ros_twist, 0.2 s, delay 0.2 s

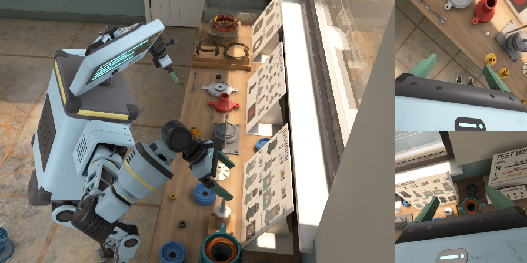R 342 -590 465, 60 -33 -73, -46 -89 3, 110. L 449 275 232, 35 2 -94, 6 -100 0, 110. Base. Camera -12 -1265 1360, 26 68 -68, 93 -36 0

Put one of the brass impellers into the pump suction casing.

right_twist: {linear: {x: -0.208, y: -0.268, z: -0.102}, angular: {x: 0.02, y: 0.14, z: -0.82}}
right_gripper: {position: 0.110}
left_twist: {linear: {x: 0.000, y: 0.000, z: 0.000}, angular: {x: 0.00, y: 0.00, z: 0.00}}
left_gripper: {position: 0.110}
cmd_vel: {linear: {x: 0.000, y: 0.000}, angular: {z: 0.00}}
